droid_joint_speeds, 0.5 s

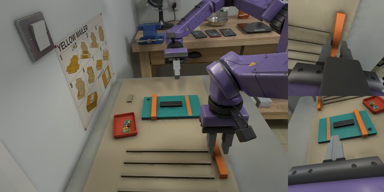R joints 123 54 40 103 15 -55 95, 494 -116 90, -2 89 -45, 100 2 0, 0. L joints 142 51 38 126 -46 -80 -10, 405 215 49, 0 0 -100, -100 -2 0, 26. Torso joints 661. Base. Camera 522 568 449, 14 -82 -55, -99 -10 -10

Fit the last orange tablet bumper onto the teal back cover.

[0.00, 0.00, 0.00, 0.00, 0.00, 0.00, 0.00, 1.00, -0.05, 0.01, 0.02, 0.00, -0.05, 0.01, 0.03, 0.73, -0.001, 0.000, 0.000, 0.000]
